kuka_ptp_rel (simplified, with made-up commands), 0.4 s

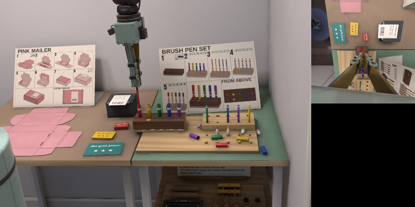R joints 23 45 103 0 32 -104, 748 -300 994, 0 0 -100, 99 -14 0, 6. Torso joints 252. Base. Camera -761 -641 1519, 91 16 -38, 14 -99 -9

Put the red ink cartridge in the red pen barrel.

PTP_REL {A1 0.00, A2 3.92, A3 0.25, A4 -0.06, A5 -4.18, A6 0.07}
GRIP(0.3)
